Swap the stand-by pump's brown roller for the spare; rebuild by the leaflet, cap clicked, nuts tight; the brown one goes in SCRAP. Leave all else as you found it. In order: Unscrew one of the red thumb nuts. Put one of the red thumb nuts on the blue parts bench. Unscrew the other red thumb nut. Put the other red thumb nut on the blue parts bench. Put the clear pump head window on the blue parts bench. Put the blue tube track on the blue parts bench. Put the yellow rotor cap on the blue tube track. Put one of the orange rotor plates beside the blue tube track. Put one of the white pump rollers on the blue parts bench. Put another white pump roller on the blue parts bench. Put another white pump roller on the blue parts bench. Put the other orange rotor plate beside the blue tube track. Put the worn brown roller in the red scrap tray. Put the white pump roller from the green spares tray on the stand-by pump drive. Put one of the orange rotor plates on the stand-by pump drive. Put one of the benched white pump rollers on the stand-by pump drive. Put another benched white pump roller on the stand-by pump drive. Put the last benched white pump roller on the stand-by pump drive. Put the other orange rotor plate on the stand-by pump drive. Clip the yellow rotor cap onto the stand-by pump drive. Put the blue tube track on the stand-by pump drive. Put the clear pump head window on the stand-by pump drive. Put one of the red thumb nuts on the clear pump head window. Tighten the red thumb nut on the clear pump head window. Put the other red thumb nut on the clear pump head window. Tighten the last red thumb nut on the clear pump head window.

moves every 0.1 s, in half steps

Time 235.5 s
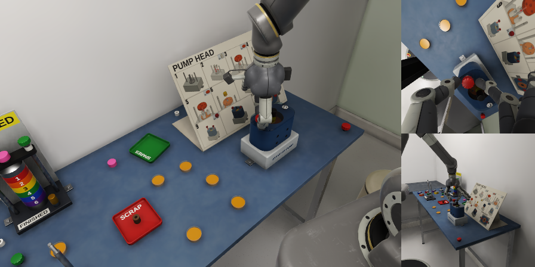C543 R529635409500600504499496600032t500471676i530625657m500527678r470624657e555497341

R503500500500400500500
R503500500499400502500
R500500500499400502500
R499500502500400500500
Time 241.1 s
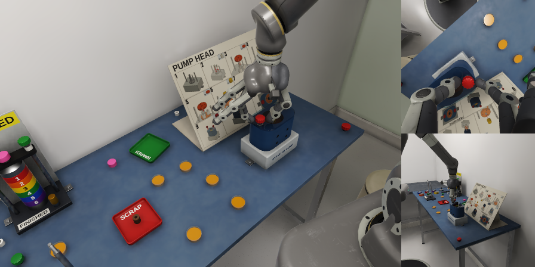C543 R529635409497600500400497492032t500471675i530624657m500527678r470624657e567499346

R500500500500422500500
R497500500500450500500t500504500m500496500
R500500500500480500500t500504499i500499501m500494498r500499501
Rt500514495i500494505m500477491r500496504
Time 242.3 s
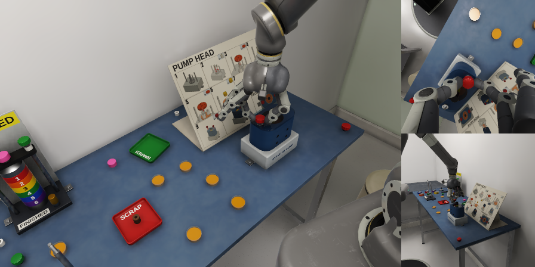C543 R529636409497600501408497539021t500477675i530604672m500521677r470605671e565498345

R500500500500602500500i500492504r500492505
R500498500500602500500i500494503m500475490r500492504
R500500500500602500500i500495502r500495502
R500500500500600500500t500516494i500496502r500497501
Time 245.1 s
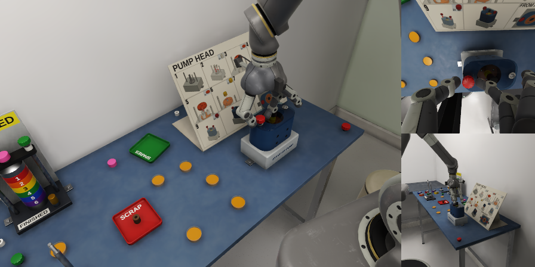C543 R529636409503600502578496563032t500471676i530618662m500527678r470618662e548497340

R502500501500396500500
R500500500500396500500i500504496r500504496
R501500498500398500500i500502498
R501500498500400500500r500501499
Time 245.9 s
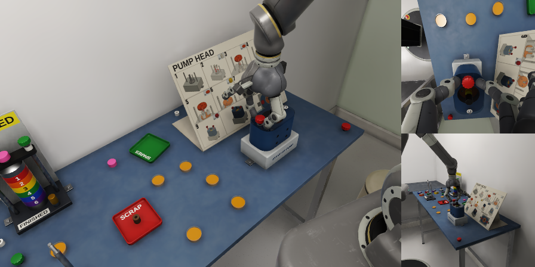C543 R529636409499600503445497583033t500471676i530624657m500527678r470626656e559497343

R500500500499400502500
R500500500500398500500
R500500500500398500500e534508515
R500500500500400500500
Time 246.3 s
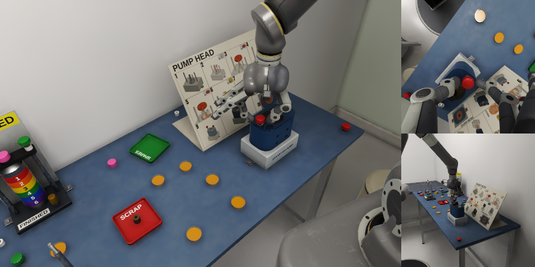C543 R529636409497600501401497510033t500471676i530624657m500527678r470625657e566498346

R502500501500410500500t500504500m500496500
R500500500500424500500
R499500502500466500500t500504500
R500500500500526500500t500503499i500500501m500495499
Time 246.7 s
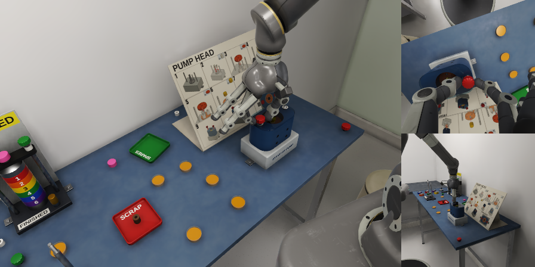C543 R529636409497600499404497471026t500474675i530624657m500524678r470625657e570500348

R500500500500570500500t500515495i500498503m500477491r500497503
R500500500500590500500t500526489i500493506m500461481r500493506
R500498500500598500500t500528487i500492506m500458477r500491508
R500498500500602500500t500527488i500490508m500460479r500492506
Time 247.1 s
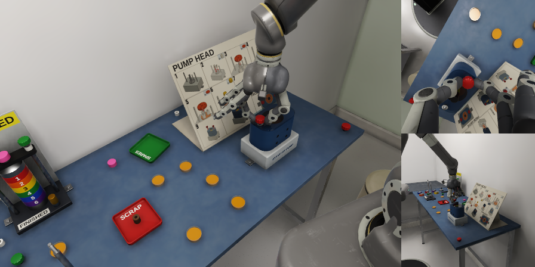C543 R529636409497600501408497539021t500477675i530614666m500521677r470618663e565498346

R500498500500602500500t500524490i500494504m500464482r500492506
R500498500500602500500t500522491i500497502m500466484r500493505
R500498500500600500500t500521492i500498501m500468486
R500498500500600500500t500520492m500469486
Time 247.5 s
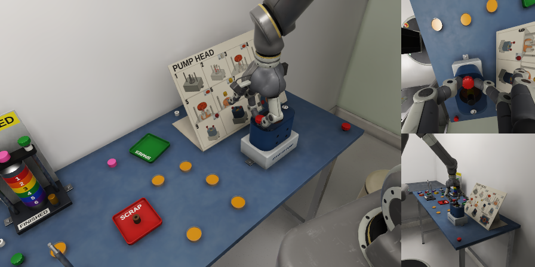C543 R529636409499600503463497593021t500476675i530605672m500521677r470606671e559497343

R500498500500602500500m500470487r500501499
R500498500500602500500t500519493m500471488
R500498500500600500500t500518493m500472488
R500498500500600500500m500473488
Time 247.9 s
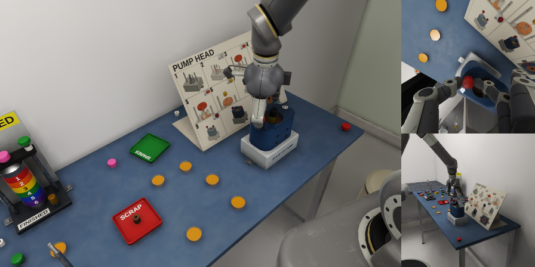C543 R529636409501600503539497592021t500476675i530603673m500521677r470603673e552497341

R501500498501604498500t500517494m500474489
R501498498501606498500t500516494i500505497m500476490
R500498500500606500500e481504498
R500500500499604502500
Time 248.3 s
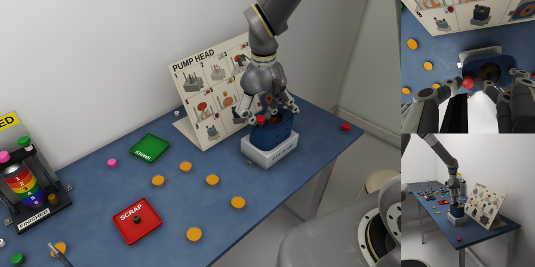C543 R529636409503600502590496544022t500476675i530606672m500521677r470603674e547497340

R500500500500606500500t500515495m500477491
R501498498500610500500
R500498500500612500500
R500500500500614500500t500514495m500478491
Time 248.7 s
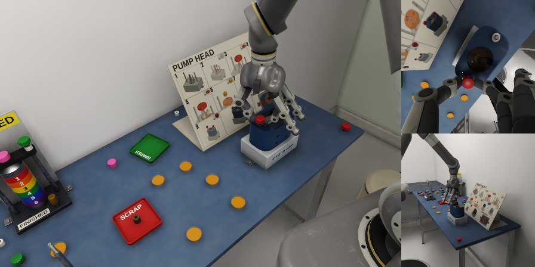C543 R529636409503600498588497453022t500476675i530608670m500521677r470603674e541499340

R500500500500602500500t500507498m500489497r500503499
R500500500500582500500t500499500m500500501r500501500
R500500500500552500500t500498500m500501500
R500500500500520500500t500497500m500502500r500499501
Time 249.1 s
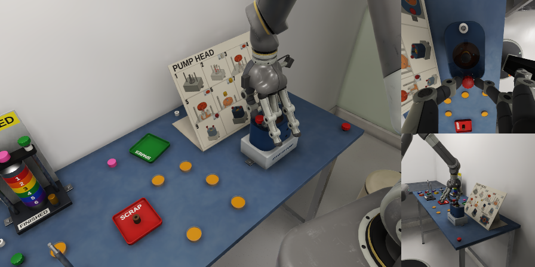C543 R529636409501600497552497415026t500474676i530608670m500523678r470603673e537500339

R500500500500504500500m500502499
Rt500498500i500502499m500502500r500503498
Rt500499500m500502500
R500500500500480500500t500499500i500508494r500511493
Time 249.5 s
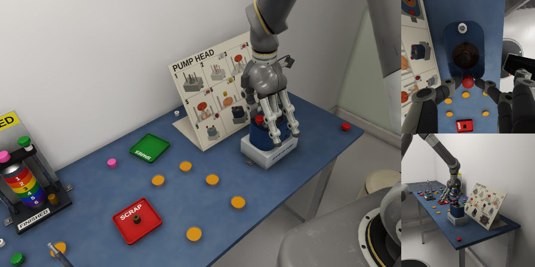C543 R529636409501600497553497415030t500472676i530608670m500525678r470605672e537500339

R500500500500452500500i500511492r500515489
R501500498500424500500t500499500i500508494m500501500r500514489
R501500498500400500500i500505496r500509492
R500498500500390500500i500505496m500501500r500507494
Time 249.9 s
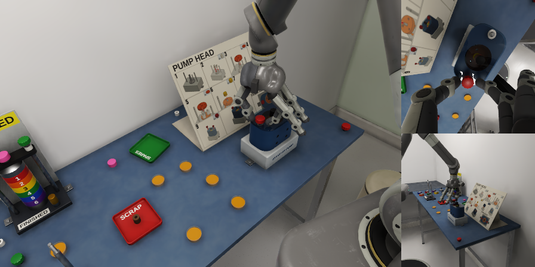C543 R529636409503600499593497464032t500471676i530615665m500526678r470620661e540499340

R500500500500388500500
R500500500500390500500i500505496
R500500500500392500500i500505495r500501499e532494504
R501500498500394500500i500505495
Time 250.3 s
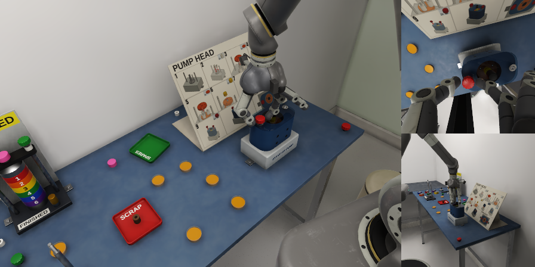C543 R529636409503600501593496537032t500471676i530620661m500527678r470624657e546498340

R501500498500396500500
R500498500500396500500i500503497
R500498500500398500500
R501500498499398502500i500506495
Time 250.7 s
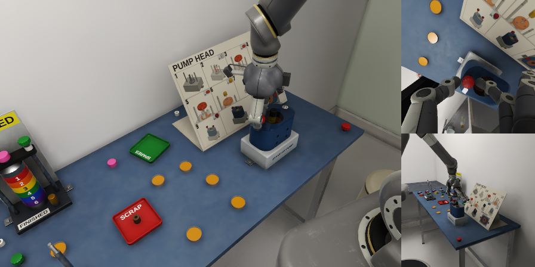C543 R529636409502600504538496592032t500471676i530618663m500527678r470624657e552497341

R503500500499400502500
R502500501500400500500i500507493
R500500500500400500500i500503497
R500500500500400500500i500502498
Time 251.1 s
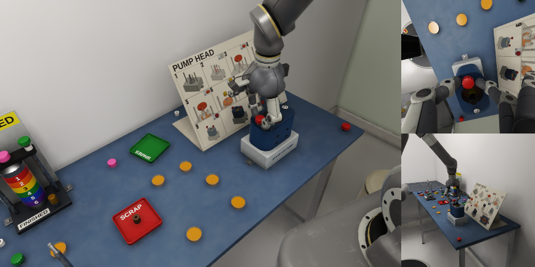C543 R529636409498600503453496588032t500471676i530622660m500527678r470624657e558497343

R502500501500398500500
R502500501500400500500i500504496
R500500500500400500500
R500500500500398500500e532508517
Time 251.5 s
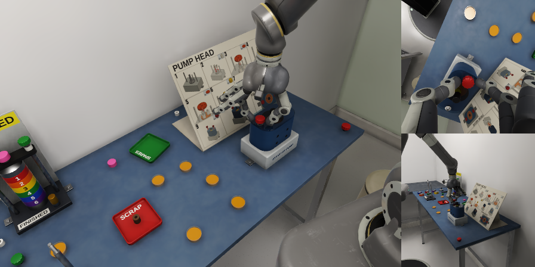C543 R529636409497600502408496539032t500471676i530622659m500527678r470624657e564498345

R500500500500400500500i500503497m500499500
R502500501500410500500t500504500i500503497m500495500
R500500500498424499500
R500500500500466500500t500504500
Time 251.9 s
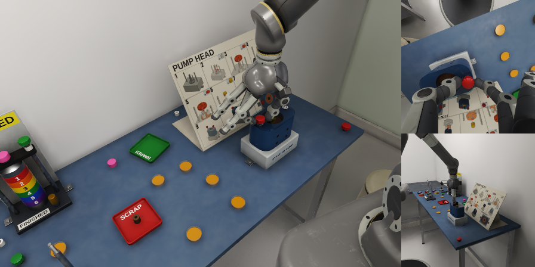C543 R529636409497600499404497471027t500473676i530621660m500524678r470624657e570499348

R500500500500524500500t500509497i500502498m500486495r500497502
R500500500500568500500t500517494i500498501m500473489r500493506
R500500500500592500500t500519492i500494505m500470486r500492506
R500500500500600500500t500516494i500493505m500474489r500492506
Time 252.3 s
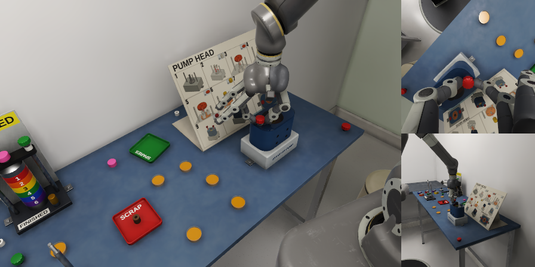C543 R529636409497600501402497521021t500477675i530615666m500521677r470617663e566498346

R500500500500602500500i500495504r500492506
R500498500500602500500t500519493i500496503m500471487r500492505
R500498500500600500500t500526488i500495503m500460479r500492505
R500500500500600500500t500527488i500497502m500459478r500492505
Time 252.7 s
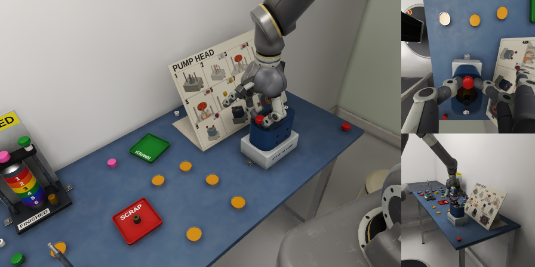C543 R529636409498600503445497584020t500477675i530608670m500520677r470608669e560497344

R500500500500602500500i500498501r500492504
R500498500500602500500i500496502m500461479r500492504
R500498500500600500500t500526489i500496502m500461480r500493504
R500498500500600500500t500525489i500495502
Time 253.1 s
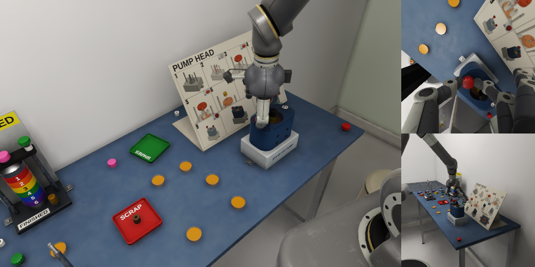C543 R529636409500600503520497598020t500477675i530604672m500520677r470599674e554497342

R500498500500602500500i500495502m500462480r500495503
R500500500501604498500i500495503e481502496
R500498500501604498500i500494503m500463481
R501498498500606500500
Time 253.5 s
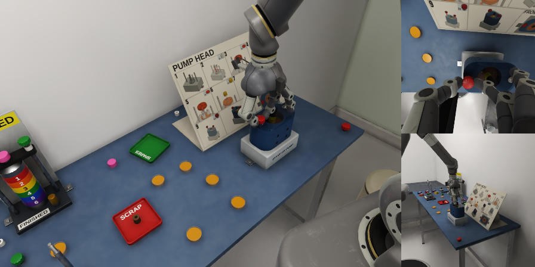C543 R529636409503600502584496554020t500477675i530597675m500521677r470595676e549497341

R501500498500606500500
R501498498500606500500
R501498498500608500500
R501500498500612500500
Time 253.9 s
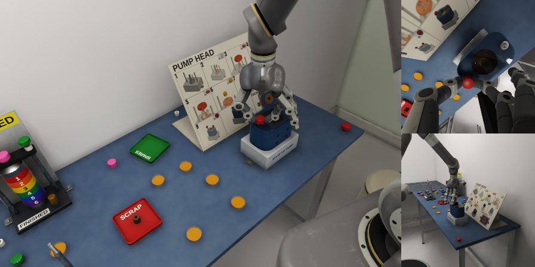C543 R529636409503600499596497474020t500477675i530596676m500521677r470595676e543498340

R501498498500616500500
R500498500500604500500
R500500500500584500500
R501498498500554500500
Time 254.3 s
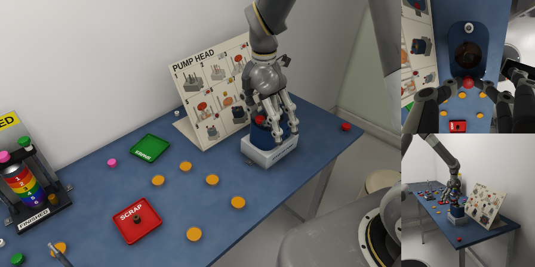C543 R529636409502600497557497418020t500477675i530596676m500521677r470595676e537500339

R501498498500524500500
hold
hold
R500500500500520500500
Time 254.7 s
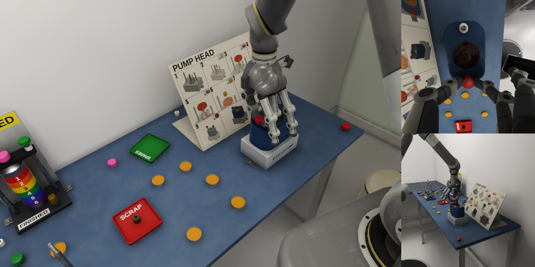C543 R529636409502600497551497414020t500477675i530596676m500521677r470595676e537500339

R500498500500538500500
R501498498500544500500
R497500498500542500500
R494500498500526500500
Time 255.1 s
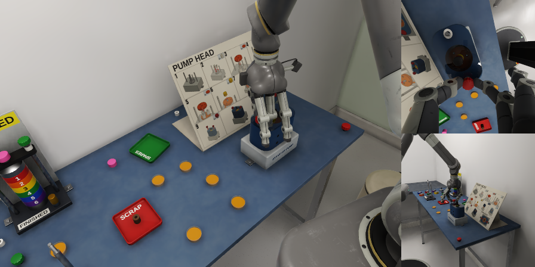C543 R530636409501600497525497403020t500477675i530596676m500521677r470595676e535500339

hold
hold
R496498499t500518493i500499500m500471487
R496496499t500506498m500490497
Rt500499500i500501500m500501500
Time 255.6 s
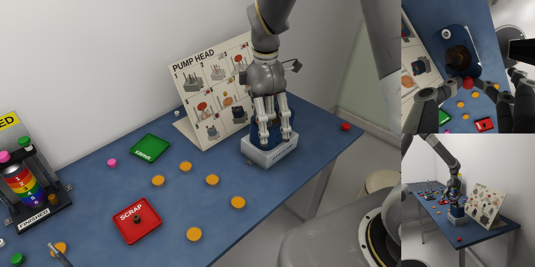C543 R529636409501600497523496403022t500476675i530595676m500522678r470595676e534500339

Rt500498500i500501500m500502500
Rt500497500m500503500
R498496499
R501480498
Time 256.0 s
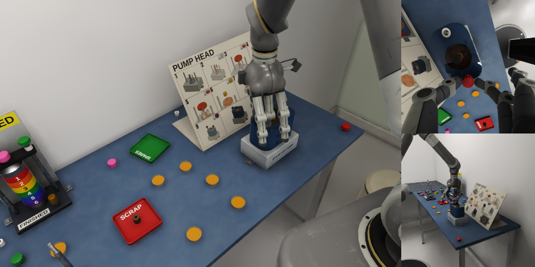C543 R529635409501600497523496403028t500473675i530596676m500525678r470595676e534500338

R503458500i500509495m500502500r500510495
R507432500500490500500t500499500i500517490r500519490
R519418502500478500500t500498500i500519489r500520488
R545432506500458500500i500518488m500501500r500515490
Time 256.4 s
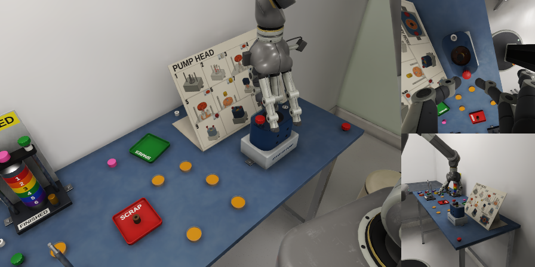C543 R531622409501600497531497405030t500472675i530611668m500526678r470613667e540495331

R573462509500440500500i500512491r500506495
R588498513498428499500i500507494r500506495
R593524512498422499500i500504496r500506495
R592540514500420500500r500506494
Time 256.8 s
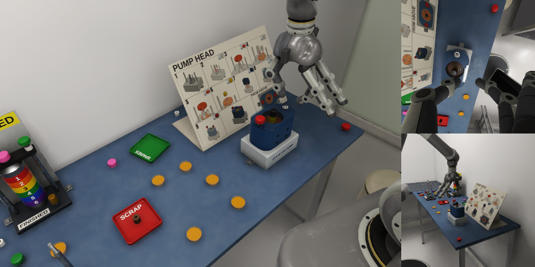C543 R551621412503600498579497439032t500471675i530621660m500527678r470622660e548494332

R591544515500420500500i500503497
R591546518500420500500t500500501i500505496r500502498
R588546523500420500500r500503497
R587546527501420498500i500503497r500503497
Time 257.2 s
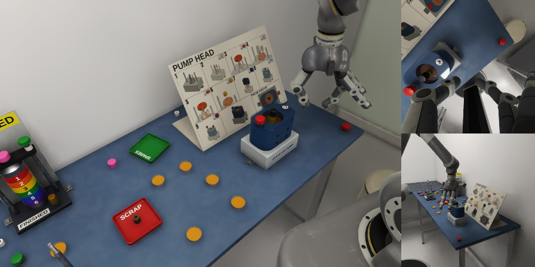C543 R571631417503600499600497497032t500471676i530624657m500527678r470620661e555497342

R584546531501420498500r500505496
R583546537500418500500e559528551
R583546542502416501500r500505496
R585548546503416500500r500504496
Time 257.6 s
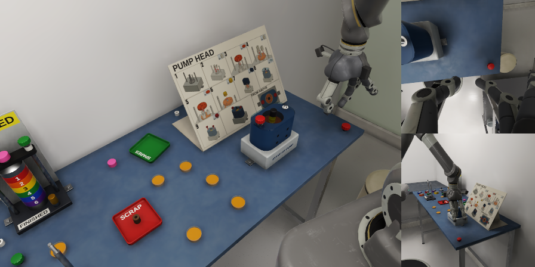C543 R590642426502600501582497557032t500471676i530624657m500527678r470623658e567504354

R581552545503416500500r500502498
R575558543501420498500
R567564540500430500500
R550564530502450501500
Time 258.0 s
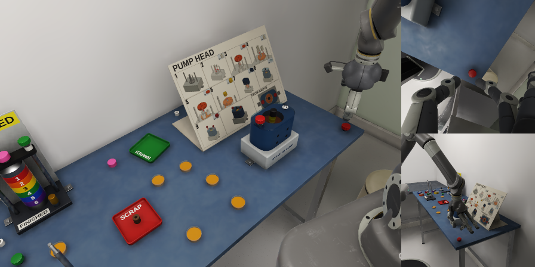C543 R605655435501600502538498592032t500471676i530625657m500527678r470625657e583515365

R530556517503472500500
R511538508503488500500
R502520504
R500510500501500498500
